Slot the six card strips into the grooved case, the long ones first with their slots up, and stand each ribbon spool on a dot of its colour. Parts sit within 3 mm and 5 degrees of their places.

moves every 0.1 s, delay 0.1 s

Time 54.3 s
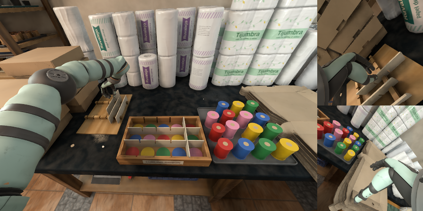C541 R621563259500600500524501597080t513490603i518589604m503590605e625552171 L429598384500600500600500494011t513472604i518448605m504449605e433538311 E514529

hold
hold
L500499498
hold
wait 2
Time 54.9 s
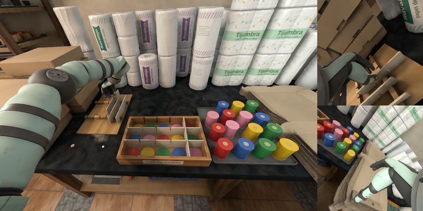C541 R621563259500600500524501597080t513490603i518589604m503590605e625552171 L429598384500600500600500494011t513472604i518448605m504449605e433538311 E514529

L499504499
L499510499
L499512499
L499511499
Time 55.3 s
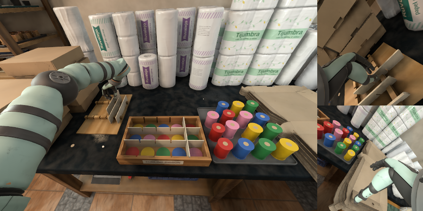C541 R621563259500600499524501597080t513490603i518589604m503590605e625552171 L429602384500600500600500494011t513472604i518448605m504449605e434541312 E514529

L499506498
hold
hold
Lt500499500i500502500m500502500
Lt500497500i500504500m500504500
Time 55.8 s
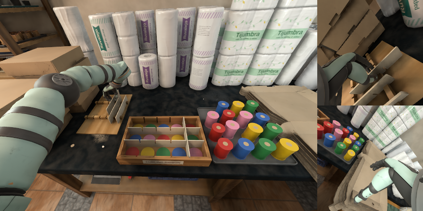C541 R621563259500600500524501597080t513490603i518589604m503590605e625552171 L429604384500600500600500494011t513472604i518448605m504449605e434541312 E514529

Lm500504500
Lt500497500i500504500m500505500
Lt500497500i500504500m500505500
Lt500497500i500504500m500505500
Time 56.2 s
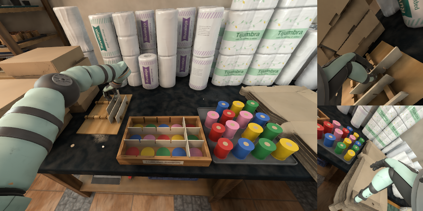C541 R621563259500600499524501597080t513490603i518589604m503590605e625552171 L429604384500600500600500494003t513469604i518453605m504454605e434542312 E514529

Lt500497500i500505500m500502500
Lt500498499i499501499
L500497499t500497499i499501499m500501499
L500489499
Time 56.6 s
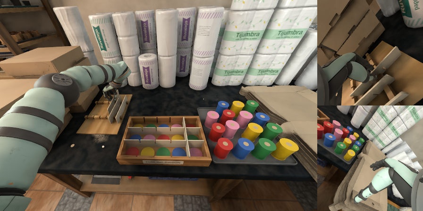C541 R621563259500600500524501597080t513490603i518589604m503590605e626552171 L429603384500600500600500494001t513469604i518455606m504456606e434541312 E514529

L499478498t500495499i500503499m500503499
L499467497
L502460495
L515466485
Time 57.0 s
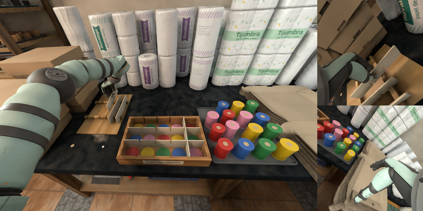C541 R621563259500600499524501597080t513490603i518589604m503590605e625552171 L430595384500600500600500494000t513468604i518455605m504456606e433536311 E514529

L529478474
L538489467e497480492
L541496464e499486494
L542499463
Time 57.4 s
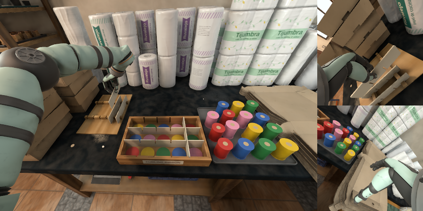C541 R621563259500600499524501597080t513490603i518589604m503590605e625552172 L441585374499600501600501494000t513468604i518455605m504456606e431525307 E514529

L542499463499499499500
L542499463
L542500463
L542500464
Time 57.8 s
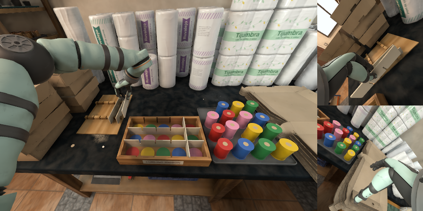C541 R621563259500600499524501597080t513490603i518589604m503590605e625552172 L462585357500600501600500494000t513468604i518455605m504456606e436519305 E514529

L542500463
L542499463
L542499464
L542499463499499499500
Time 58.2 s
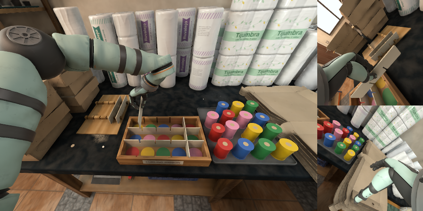C541 R621563259500600499524501597080t513490603i518589604m503590605e625552172 L479585343500600501600500494000t513468604i518455605m504456606e443517305 E514529

L542500463
L541501464500499499500
L538502466e532508498
L529505474e526510499
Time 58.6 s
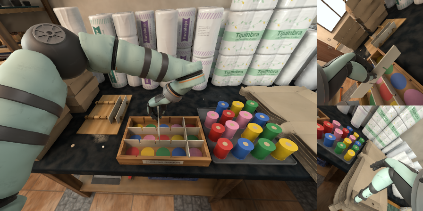C541 R621563259500600499524501597080t513490603i518589604m503590605e625552172 L497585327500600501600500495000t513468604i518455605m504456606e455517304 E514529

L518507483e517511501
L508504492
L501502497
hold
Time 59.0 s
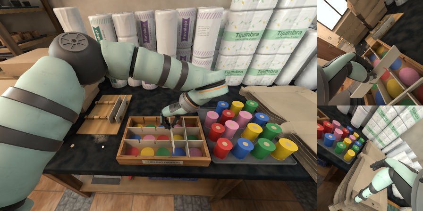C541 R621563259500600499524501597080t513490603i518589604m503590605e625552172 L507588320500600501600500495000t513468604i518455605m504456606e463521304 E514529

hold
hold
hold
L498498499
L497498499
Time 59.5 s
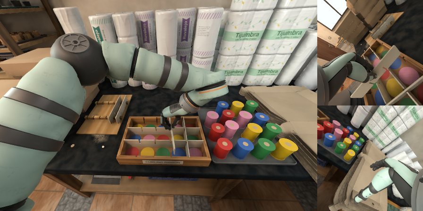C541 R621563259500600500524501597080t513490603i518589604m503590605e625552172 L507588319500600500600500495000t513468604i518455605m504456606e463521304 E514529

hold
hold
L499498500
hold
L499500499499501501500
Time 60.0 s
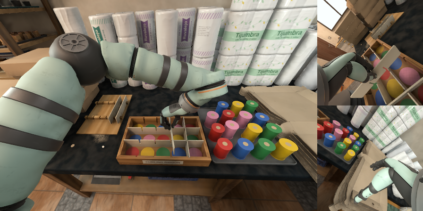C541 R621563259500600500524501597080t513490603i518589604m503590605e625552172 L507588320501600500600499496000t513468604i518455605m504456606e463520304 E514529

L499504500499503501500
L498506500499505501500
L498506500498506502500
L499504500
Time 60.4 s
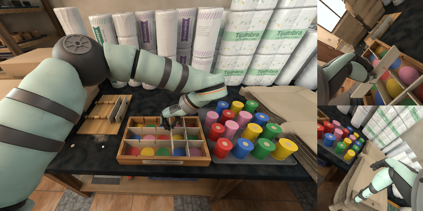C541 R621563259500600500524501597080t513490603i518589604m503590605e625552172 L506590320498600498599501490000t513468604i518455605m504456606e464522304 E514529

L499501499500502500500
L499499499500501500500
hold
hold
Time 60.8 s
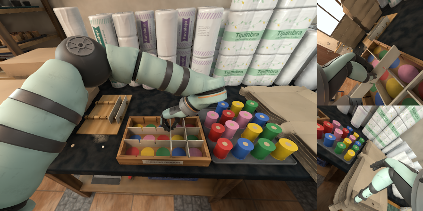C541 R621563259500600500524501597080t513490603i518589604m503590605e625552172 L507591320497600497599502487000t513468604i518455605m504456606e464522304 E514529

L498501499
L498504499
L499505499
L499504499
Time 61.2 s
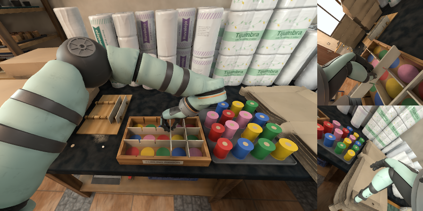C541 R621563259500600500524501597080t513490603i518589604m503590605e625552172 L506592320497600497599502487000t513468604i518455605m504456606e464523304 E514529

L499502500
hold
hold
hold
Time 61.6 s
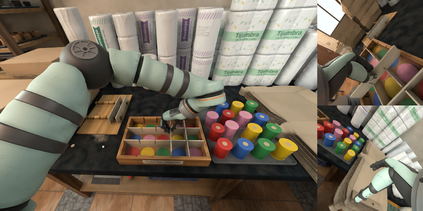C541 R621563259500600500524501597080t513490603i518589604m503590605e625552172 L507594320497600497599502487000t513468604i518455605m504456606e465524305 E514529

L499505499t501491497i499505499m500504498
L499511499t502484493i499509496m500507496
L499515499t502479491i499513494m501509495
L498516500i499513494
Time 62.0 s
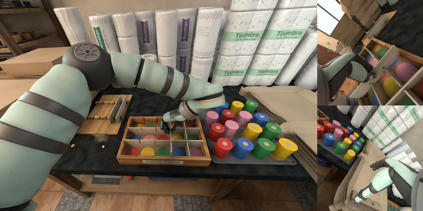C541 R621563259500600500524501597080t513490603i518589604m503590605e625552172 L507597320497600497599502487000t513467604i518456605m503457605e465526306 E514529

L499515499
L499513499
L498508500
hold
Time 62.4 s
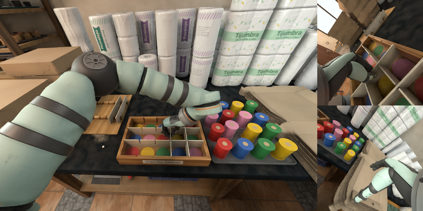C541 R621563259500600500524501597080t513490603i518589604m503590605e625552172 L507602320497600498599502487000t513466604i517456605m506457605e466530307 E514529

hold
L499501499t501485493i500509496m499507496
Lt500495498i500503499m499502499
L499500499t500501500i500499500m500499500
